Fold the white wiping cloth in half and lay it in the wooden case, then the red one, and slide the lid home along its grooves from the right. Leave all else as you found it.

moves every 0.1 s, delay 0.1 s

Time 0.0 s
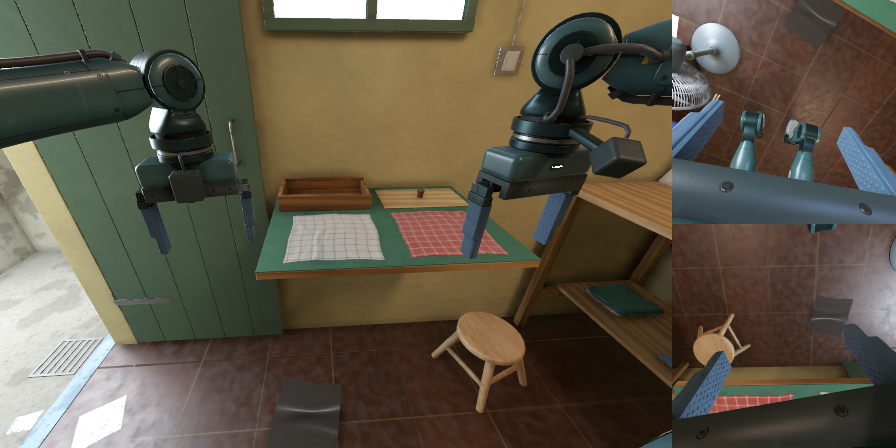C528 R557552328500600501404500473110e612503276 L453557338499600500596501526110e408513279 E484529

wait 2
R502500500501500501500
R506500500502501502500
R509501499503502503500e510509490
R511502499503502505500e512511487
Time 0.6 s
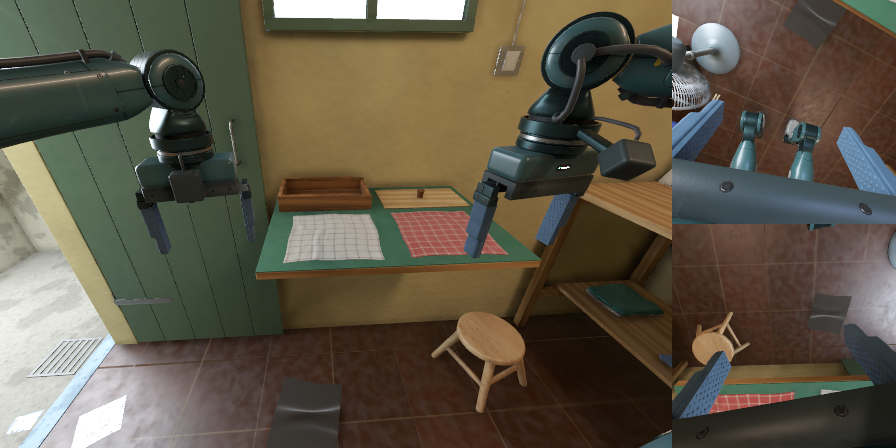C528 R559552328498600503403499474110e614505276 L453557338499600500596501526110e408513279 E484529

R511502499504501506500e516517486
R511504499505501507500e517522487
R508506498505500508500e517526487
R504507498506499509500e515530490
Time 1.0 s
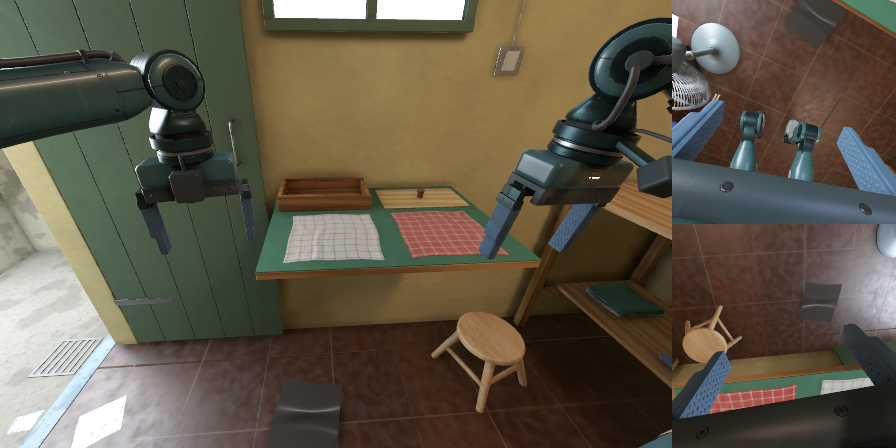C528 R563553327489599509403491476110e620512270 L453557338499600500597501526110e408513279 E484529

R499508499506497509500e514533494
R494508500506496509500e511533498
R489507501506495509500e508533502
R485506501506493508500
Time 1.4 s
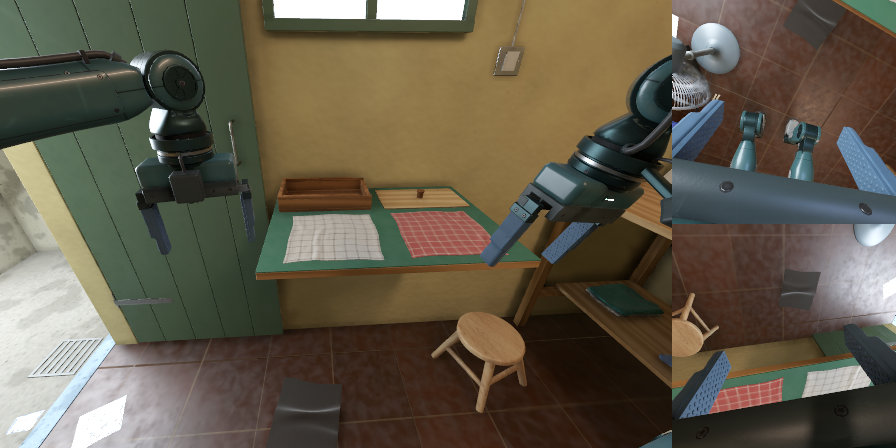C528 R562557327474595517407480470110e626526267 L453557338499600500597501526110e408513279 E484529

R482504501506492507500
R481503500506493506500e501524510
R482501500505493505500e499522512
R484500500504494504500e498516511
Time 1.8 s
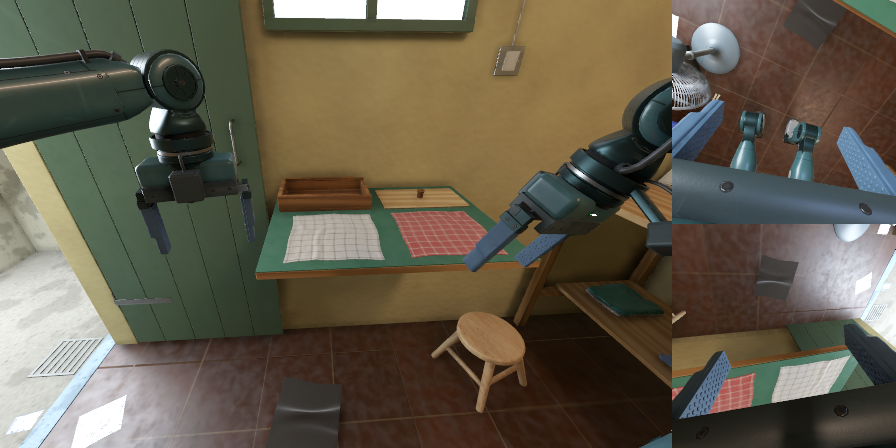C528 R554558327463590522413474458110e627538270 L453557338499600500597501526110e408513279 E484529

R487500500503496503500e498510508
R492500500502497502500
R496499500
hold
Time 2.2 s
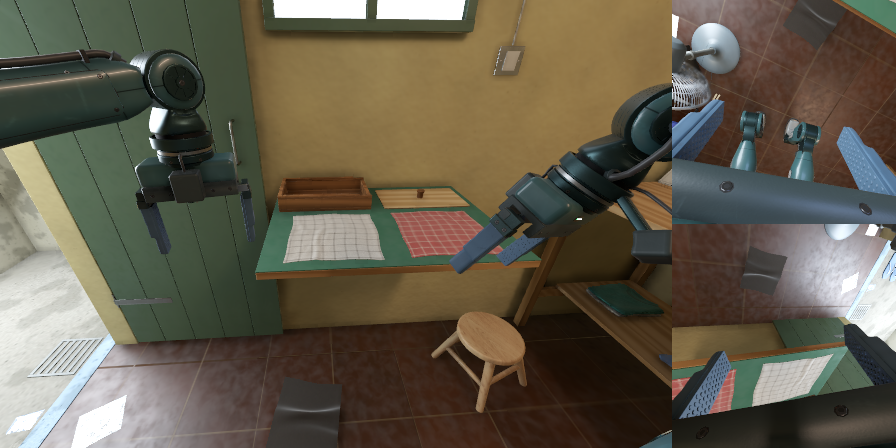C528 R550558327458588523417473452110e627543273 L453557338499600500597501526110e408513279 E484529

R500500500
hold
hold
B503499499
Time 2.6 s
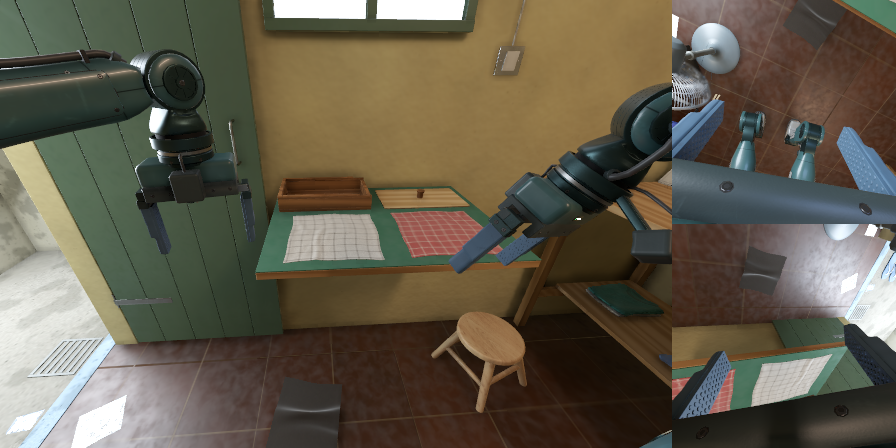C528 R550558327458588523417473452110e626543274 L453557338499600500597501526110e408513279 E484529

B509496498
B517493496
B525489495
B533486493
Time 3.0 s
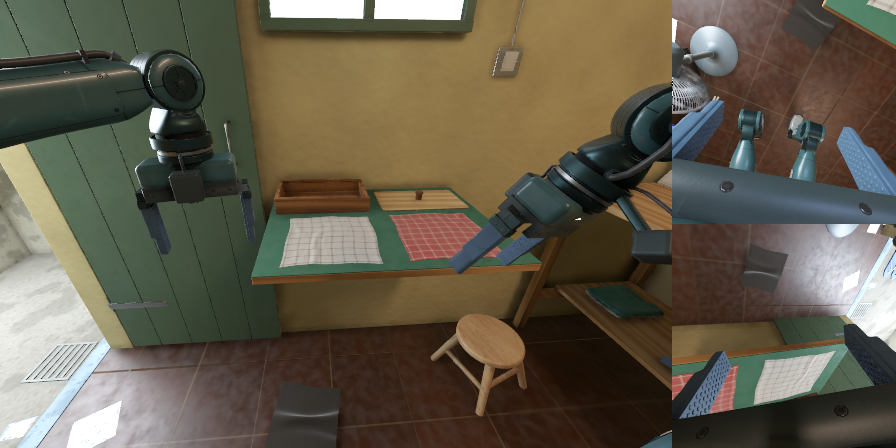C528 R550558327458588523417473452110e626543273 L453557338499600500597501526110e407513278 E484529

B540483491
B546480490
B551477489
B556476488
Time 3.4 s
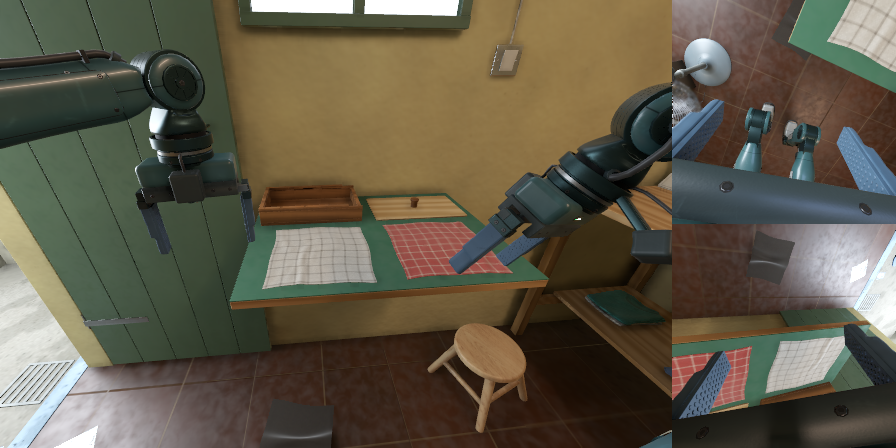C528 R550558327458588523417473452110e626543272 L453557338499600500597501526110e407513276 E484529

B560474487
B562473486
B564472485
B565472485
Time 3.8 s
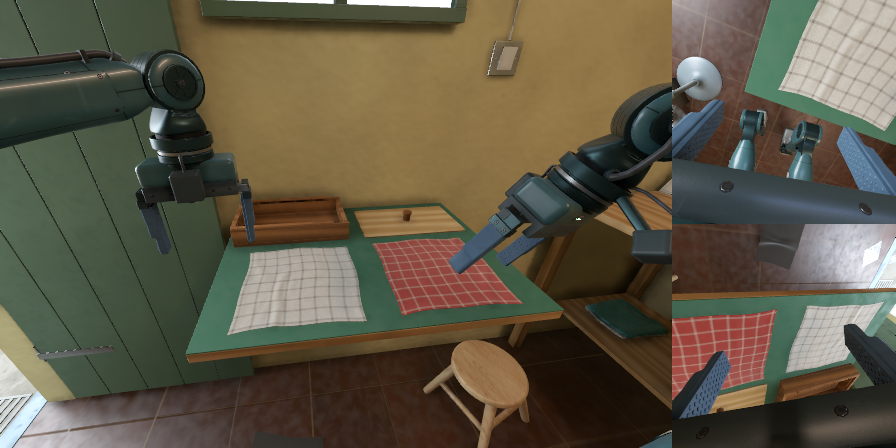C528 R550558327458588523417473452110e626543271 L453557338499600500597501526110e407513275 E484529

B565471486
B563472486
B561473487
B557475487
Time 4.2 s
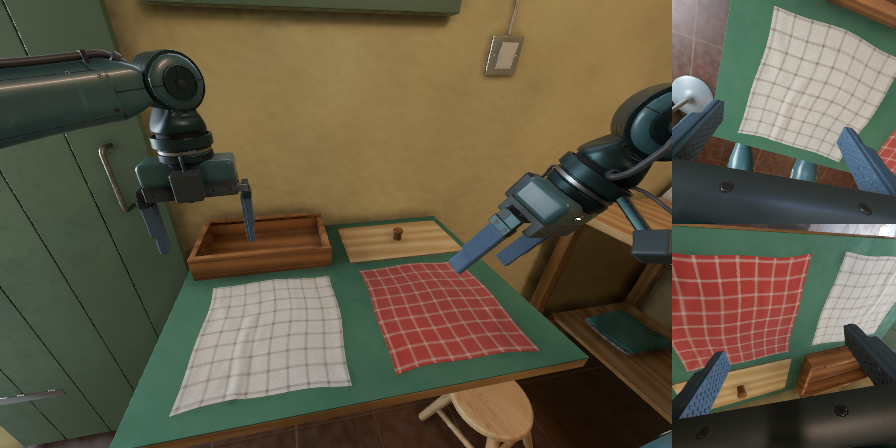C528 R550558327458588523417473452110e626543271 L453557338499600500597501526110e407513275 E484529

B553477488
B548480489
B542482491
B535485492
